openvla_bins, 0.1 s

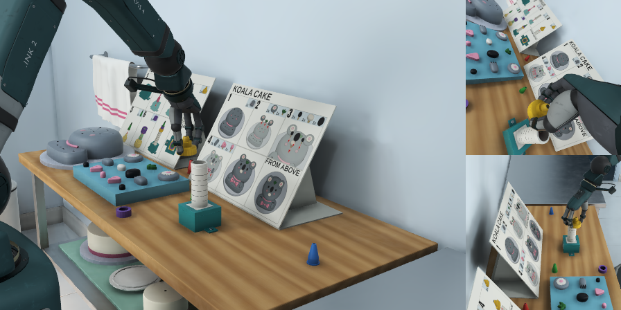R -106 -22 1242, 0 97 26, 37 -24 90, 38, tips 15 18 124, 22 71 125, 4 72 125. Base. Camera 1285, 1 -96 -27

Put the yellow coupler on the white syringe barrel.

135 131 121 128 132 129 62 128 128 128 128 128 128 128 128 128 128 128 128
